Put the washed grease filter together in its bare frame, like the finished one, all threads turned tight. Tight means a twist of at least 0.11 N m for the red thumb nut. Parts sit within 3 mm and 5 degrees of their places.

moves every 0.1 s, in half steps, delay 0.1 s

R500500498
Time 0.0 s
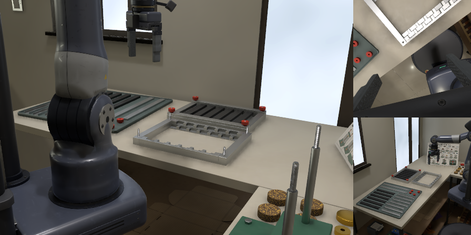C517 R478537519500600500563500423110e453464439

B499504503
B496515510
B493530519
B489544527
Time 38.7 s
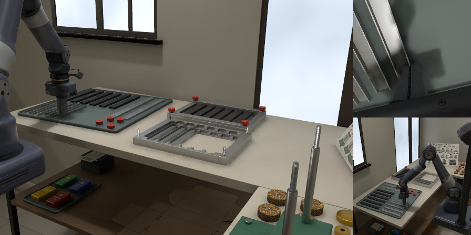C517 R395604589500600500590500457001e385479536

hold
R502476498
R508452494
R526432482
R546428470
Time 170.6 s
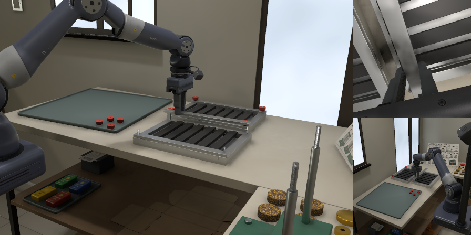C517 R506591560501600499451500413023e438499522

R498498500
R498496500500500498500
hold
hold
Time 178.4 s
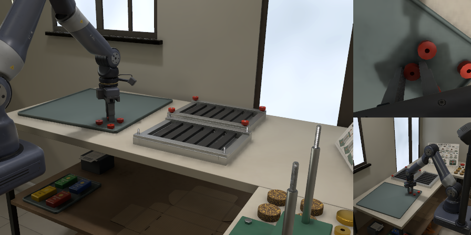C517 R443604576500600500540500408025e409483531

hold
hold
R500478498
R502456494500498500500
R510438480500484500500
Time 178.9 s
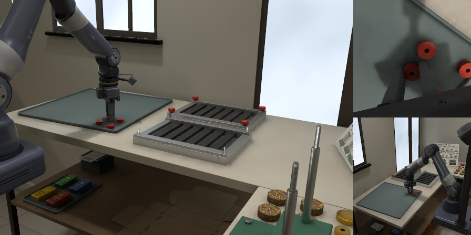C517 R443599576500600500541500409025e407481528

R520434464500466500500
R529448450500448502500
R535468440500438502500
R537484438500434500500
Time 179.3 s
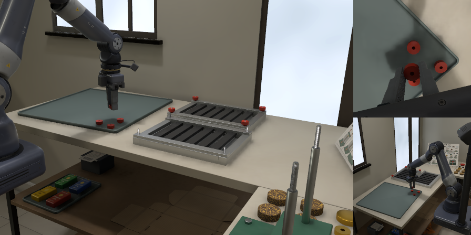C517 R449588566500600500570500428025e406475519

R535494440500434500500
R535500440500432500500
R535500442500432500500
R535498442500432500500
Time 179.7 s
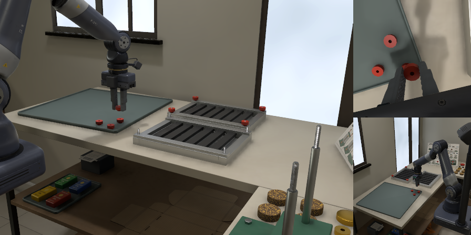C517 R456588555500600500593501464025e408474513

R533498440500432500500
R535500436500432498500
R537500436500434498500
R541502432500440500500
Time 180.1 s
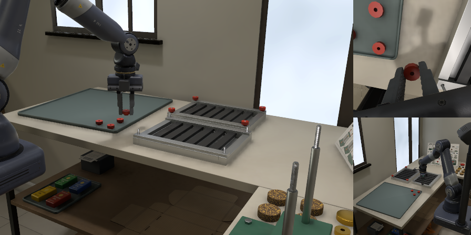C517 R463588542500600501599500513025e411473507

R539506432498452500500
R531512446498472500500
R520514464
R510510482
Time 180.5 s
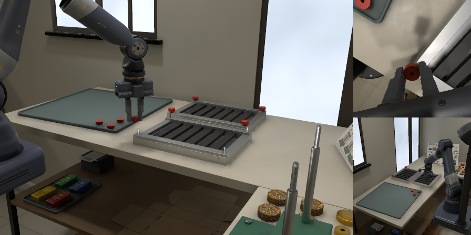C517 R471590530500600500591500541025e415474504

hold
hold
hold
hold
hold
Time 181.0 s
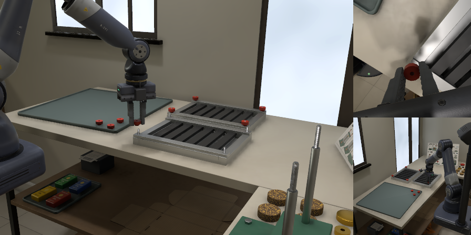C517 R472591529500600500591500541025e415475504

R498500500
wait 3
R500500498
R502502494
R504502490
R504502490
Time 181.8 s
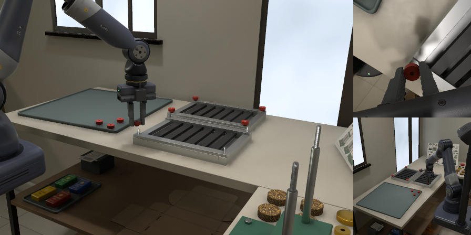C517 R472591528500600500591500541025e416475503

R504504490
R506504490
R504506494500512500500
R500508498500524500500
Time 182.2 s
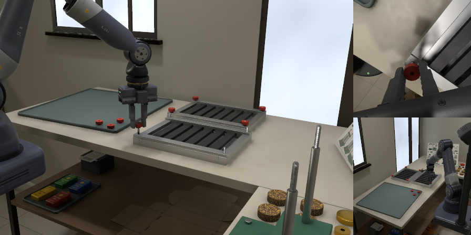C517 R473592526500600500593500538025e417475503

R498510500500530500500
R498512500500532498500
R500512500500532498500
R500510500500530500500
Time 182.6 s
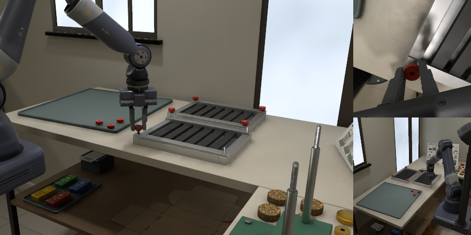C517 R473595526500600500599500513025e418476504

R500510498500530500500
R498508498500520500500
R498502500
hold
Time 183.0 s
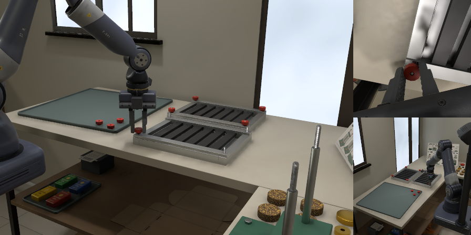C517 R473596526500600500600500501024e419477504

hold
R500500500500544500500
R500500500500590500500
R500500500500608500500
R500500500500608500500
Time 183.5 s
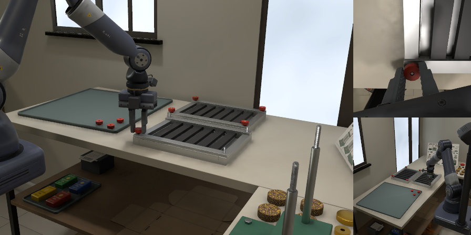C517 R473596526500600500587500451024e419477504

R500500500500608500500
R500500500500608498500
R500500500500608498500
R500500500500608500500
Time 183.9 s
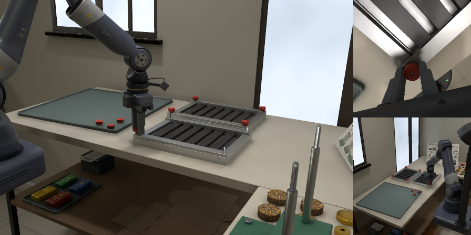C517 R473596526500600500525500403024e419477504

R500500500500608500500
R500500500500610498500
R500500500500610498500
R500500500500608500500
